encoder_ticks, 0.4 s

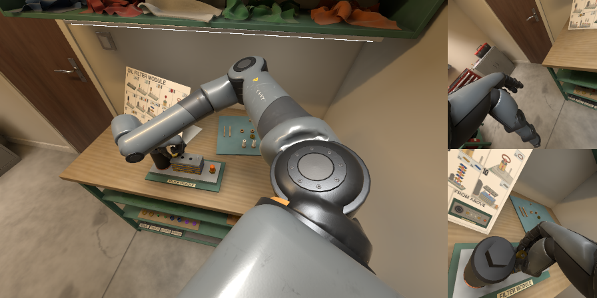R joints 78 59 -91 108 75 -104 163, 539 -247 116, 0 0 -100, -12 -99 0, 16, tips 16 30 123, 25 61 124, 6 64 124, -13 41 58. L joints 20 47 -7 128 39 -97 36, 542 271 255, 0 0 -100, -100 0 0, 96, tips 17 13 122, 29 -106 123, 6 -107 125, -18 -107 121. Torso joints 729. Base. Head -48 48. Camera 103 -58 622, 45 -50 -74, -74 -67 0
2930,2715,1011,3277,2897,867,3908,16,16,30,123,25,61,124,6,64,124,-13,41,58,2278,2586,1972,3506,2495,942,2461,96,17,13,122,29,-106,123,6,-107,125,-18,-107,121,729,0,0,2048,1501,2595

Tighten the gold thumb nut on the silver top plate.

2946,2753,971,3341,2818,918,3808,18,15,30,123,25,63,124,6,65,124,-13,40,58,2277,2586,1974,3508,2496,941,2461,96,17,13,122,29,-106,123,6,-107,125,-18,-107,121,728,0,0,2048,1502,2595
